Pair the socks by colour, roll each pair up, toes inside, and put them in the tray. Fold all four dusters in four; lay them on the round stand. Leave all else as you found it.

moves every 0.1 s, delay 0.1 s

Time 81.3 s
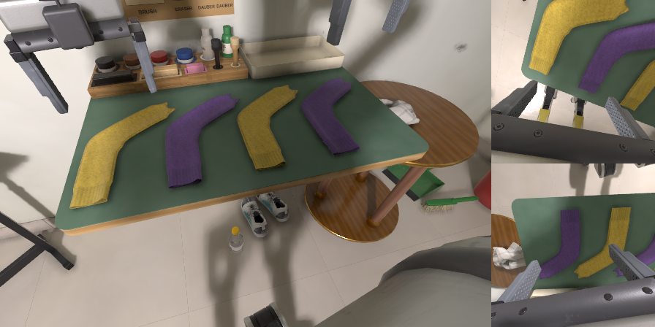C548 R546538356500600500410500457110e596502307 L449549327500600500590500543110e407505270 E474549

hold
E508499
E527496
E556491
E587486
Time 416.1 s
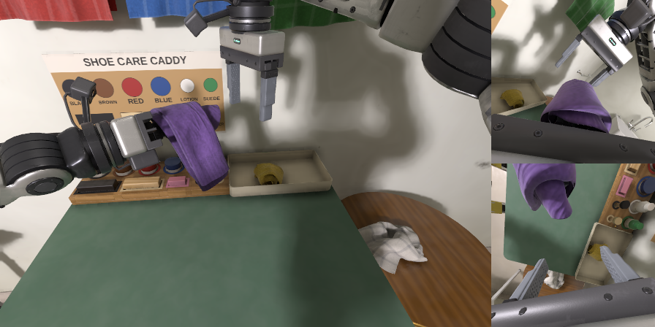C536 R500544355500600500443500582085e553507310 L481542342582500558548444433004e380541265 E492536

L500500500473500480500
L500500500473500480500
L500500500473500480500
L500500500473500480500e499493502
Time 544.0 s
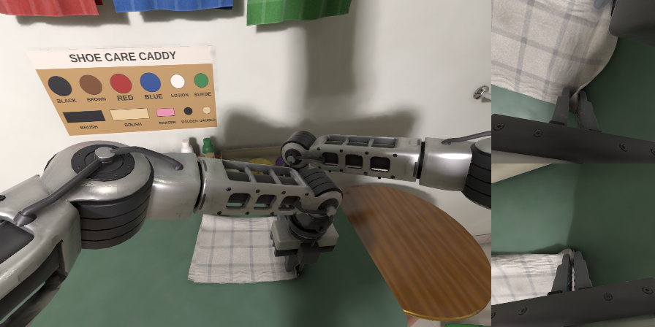C537 R522620350494600500599506512004e582547309 L524620320495600500599505512011e463541295 E490537

L499505498500500500497
hold
L500505498499500501500
R502503500499500499507
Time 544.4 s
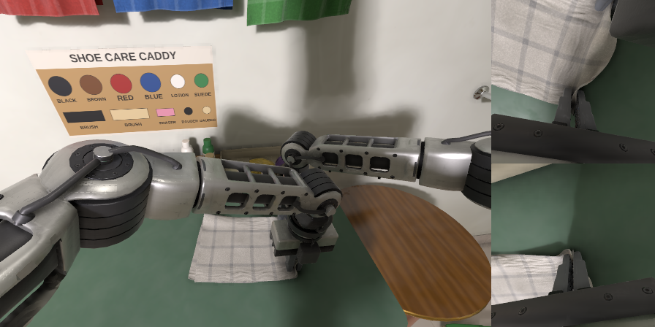C537 R522620350494600500599506512004e582547309 L524619320495600500599505512008e463540295 E490537

L500505498499500500497
L500505498499500500507
L503506497499501499497
hold
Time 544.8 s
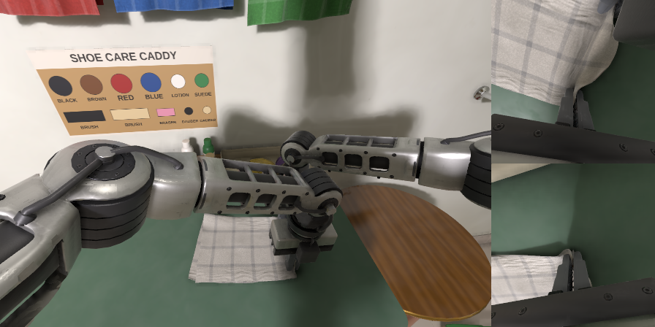C537 R523620351495600499599505512004e582547309 L523619320493600500599507513003e463540295 E490537

hold
L503505496498500499507
L503505496498500499507
L503505497
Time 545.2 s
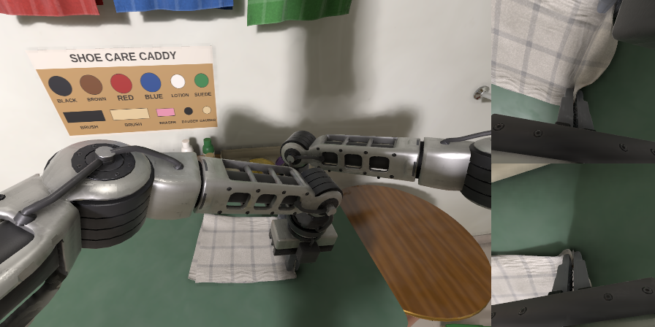C537 R523620350495600499599505512004e582547309 L523619320493600500599507512003e463540295 E490537

hold
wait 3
R502499500501500498490 L503501497500501497490
R501494500502501497500 L502496497501501495500
R498487501502502495500 L498490498502502493500
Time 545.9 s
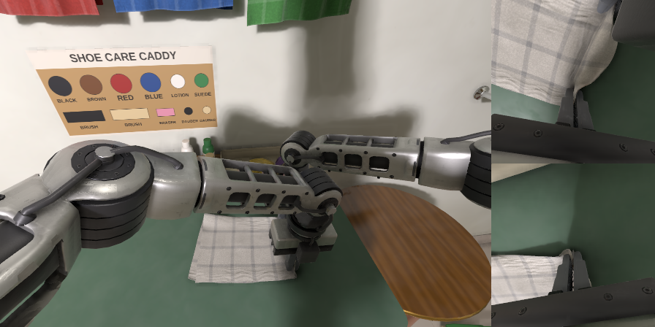C537 R523620350496600500599504512004e582547309 L523619320495600500599505512003e463540295 E490537

R495481501503502494500 L494484499502502493500
R491479501504501493500 L491481499503502493500
R488480501504501493500 L488481499503501493500
R485482501504502493500 L484483499503501493500
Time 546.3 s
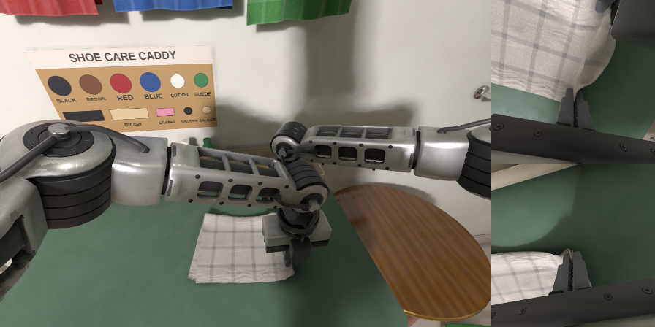C537 R521613350504600504599496510004e579543311 L521613319505600504599495509003e453535297 E490537

R483484502504502493500 L482486500503501493500
R482487502504501493500 L481488500503501493500
R481489501504501493500 L480491499503501494500
R480491501503501493500 L479493499503501494500
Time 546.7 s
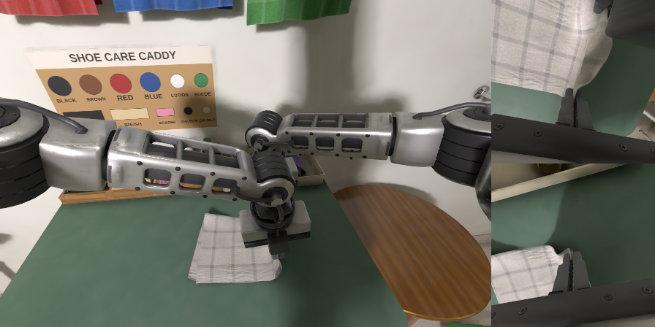C537 R513606350515598509598484507004e567539315 L512606319517598510598482507003e435529298 E490537

R479493501503501494500 L478494499502501494500
R478495501504501494500 L478496499502501494500
R479497501504501494500 L478498499503501494500
R479500501503500494500 L477501499503501494500
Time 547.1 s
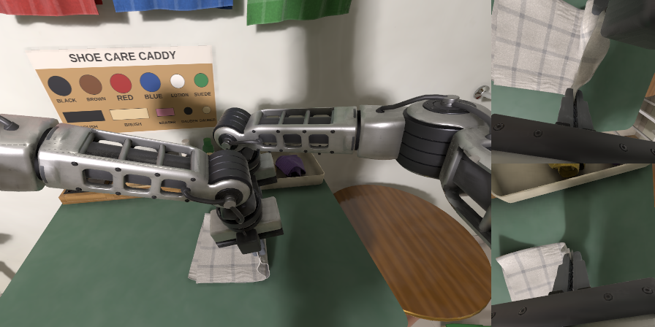C537 R503603350525596513597475505004e554537316 L503604319526596514596473505003e420528295 E490537

R479503501503500493500 L477504499502501494500
R479505501503501493500 L478506499502501494500
R479507501503501494500 L479508499502500494500
R480509501504500494500 L479510499503500493500
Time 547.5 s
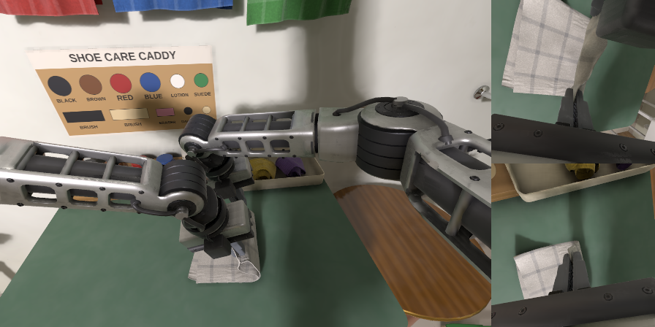C537 R495604350533593515594466503004e543538316 L494604319534592518594465503003e410530291 E490537

R482511501504500493500 L480512499503501493500
R484512501503500493500 L483514499502501493500
R487513501503500493500 L486515499502500494500
R491512501503500495500 L489514499502500495500
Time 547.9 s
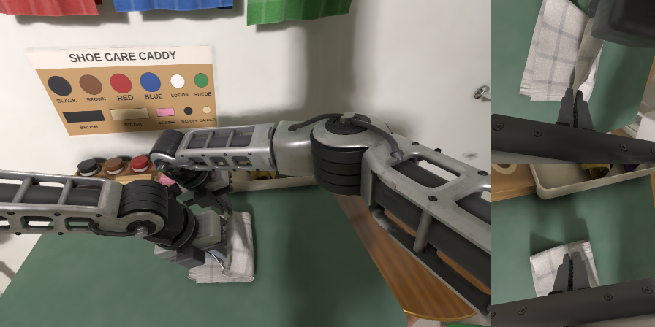C537 R487608350542589519590457501004e529542312 L486609319543588522590456501003e399535284 E490537

R494509501502500496500 L492511499501500497500
R497505501 L496506499500500498500
R499502501 L499503499
hold
